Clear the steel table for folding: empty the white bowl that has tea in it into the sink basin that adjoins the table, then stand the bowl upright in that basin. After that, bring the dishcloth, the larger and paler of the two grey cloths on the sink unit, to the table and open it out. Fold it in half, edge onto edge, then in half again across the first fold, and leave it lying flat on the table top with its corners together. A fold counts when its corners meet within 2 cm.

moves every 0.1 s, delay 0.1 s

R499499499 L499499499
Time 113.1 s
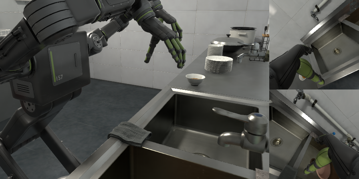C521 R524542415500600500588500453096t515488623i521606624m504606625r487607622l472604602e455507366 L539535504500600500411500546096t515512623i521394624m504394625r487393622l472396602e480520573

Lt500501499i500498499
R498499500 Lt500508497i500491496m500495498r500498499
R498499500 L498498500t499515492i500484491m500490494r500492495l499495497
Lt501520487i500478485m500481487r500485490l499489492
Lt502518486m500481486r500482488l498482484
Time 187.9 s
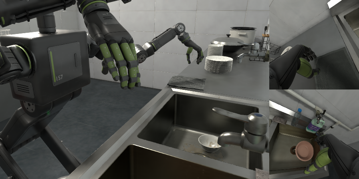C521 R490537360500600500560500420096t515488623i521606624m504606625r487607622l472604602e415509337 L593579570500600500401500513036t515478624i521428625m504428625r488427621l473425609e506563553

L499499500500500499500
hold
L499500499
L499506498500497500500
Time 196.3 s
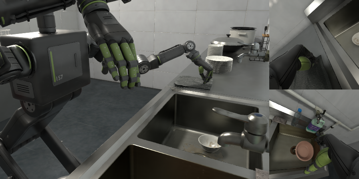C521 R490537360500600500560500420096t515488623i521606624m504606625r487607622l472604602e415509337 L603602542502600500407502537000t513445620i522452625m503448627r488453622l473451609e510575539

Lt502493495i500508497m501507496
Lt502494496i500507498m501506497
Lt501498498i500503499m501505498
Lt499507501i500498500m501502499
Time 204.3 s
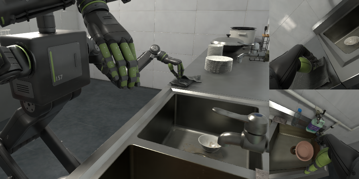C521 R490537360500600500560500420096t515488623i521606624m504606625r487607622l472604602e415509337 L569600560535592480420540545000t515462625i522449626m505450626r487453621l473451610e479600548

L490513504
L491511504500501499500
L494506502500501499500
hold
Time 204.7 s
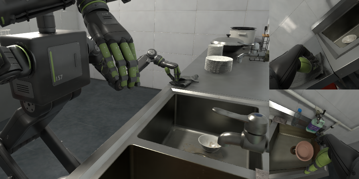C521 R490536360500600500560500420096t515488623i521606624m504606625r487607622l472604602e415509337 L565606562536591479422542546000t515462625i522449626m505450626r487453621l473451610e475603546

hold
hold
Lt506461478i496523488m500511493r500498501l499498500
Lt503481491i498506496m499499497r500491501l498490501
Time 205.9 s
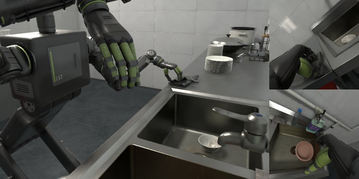C521 R490536360500600500560500420096t515488623i521606624m504606625r487607622l472604602e415509337 L564607562537591479422542546034t515478624i521428625m504429625r488429622l472428609e475603546

Lt500496500r500504500l500504500
Lt501491499i500503500m500501500
Lt501487497i500506499m500503499r500504500
Lt501490498r500503500l500502500
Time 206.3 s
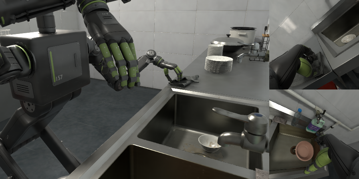C521 R490536360500600500560500420096t515488623i521606624m504606625r487607622l472604602e415509337 L564607562537591479422542546029t515474624i521430625m504429625r488432622l472430609e475603546

Lt500496500m500503500r500503500l500502500
Lt499502501i500499500l500502500
Lt499504502r500502500l500503500
Li500499501r500502500l500503500
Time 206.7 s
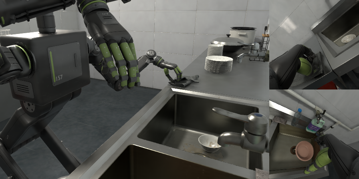C521 R490536360500600500560500420096t515488623i521606624m504606625r487607622l472604602e415509337 L564607562537591479422542546017t516466623i521435624m504433625r488435622l472433609e475603546

Lt500503501
Lr500502500
Lm500501500r500502500l500501500
L499495500501499501500t500501500r500501500
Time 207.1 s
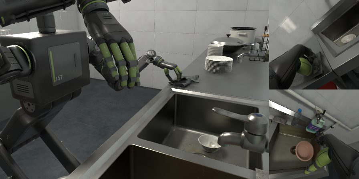C521 R490536360500600500560500420096t515488623i521606624m504606625r487607622l472604602e415509337 L564607562537591479422542546021t515469624i521434625m504433625r488437622l472436609e475603546

L497489501501497504500t500504500i500497500m500498500r500496500l500496500
L497482502502495506500t500508500i500495500m500495500r500490500l500491500
L500477504503494508500t500508500i500494500m500494500r500490500l500489500
L510474506504493510500r500493500
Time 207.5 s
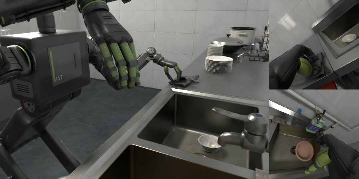C521 R490536360500600500560500420096t515488623i521606624m504606625r487607622l472604602e415509337 L564604563534592481419539544024t515472624i521433625m504433625r488436622l472434609e475602548

L521473509505492511500
L529472511505491512500
L533471512505491512500
L534471512505491511500
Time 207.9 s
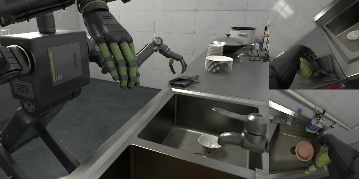C521 R490536360500600500560500420096t515488623i521606624m504606625r487607622l472604602e415509337 L571592567518598491409520535036t515478624i521428625m504428625r488428622l472425609e484589556

L532473511504492510500
L525477509504493508500
L517483507503495505500
L510490504502497502500
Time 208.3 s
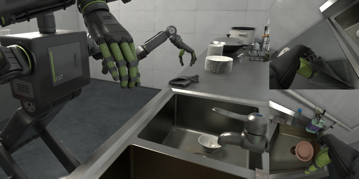C521 R490537360500600500560500420096t515488623i521606624m504606625r487607622l472604602e415509337 L584582572503600498403503524036t515478624i521428625m504428625r488428622l472425609e496568561

L504495501
L500498500500500500500
hold
hold
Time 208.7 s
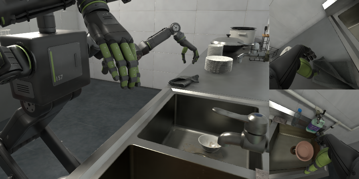C521 R490537360500600500560500420096t515488623i521606624m504606625r487607622l472604602e415509337 L587580574500600500402500521036t515478624i521428625m504428625r488428622l472425609e499563560

L502503498502504498500t500496500i500501500r500502500l500503500
L505508497504509496500t501486498i500507499m500503500
L507512496505513495500t500494499i500503499m500501500
L508514497506515494500t501485496i500508498m500505499
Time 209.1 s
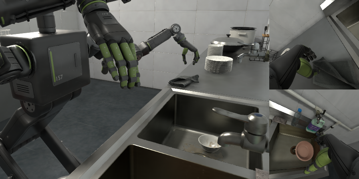C521 R490537360500600500560500420096t515488623i521606624m504606625r487607622l472604602e415509337 L588582573503600503404502528031t515475624i521429625m504428625r488429622l472427609e500564560

L508515497507515493500t499507502i500498501m500501501
L508515496506515494500
L508514496506515494500m500499501
L509514496506515494500t500504500
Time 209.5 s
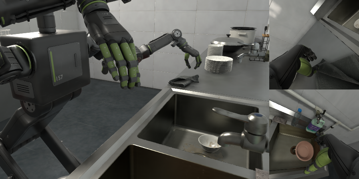C521 R490537360500600500560500420096t515488623i521606624m504606625r487607622l472604602e415509337 L592589572513599510413506549026t515472624i521432625m504431625r488429622l472428609e500566558

L508515497507515494500
L508514497507515493500
L508514497507515493500
L508514497506515494500
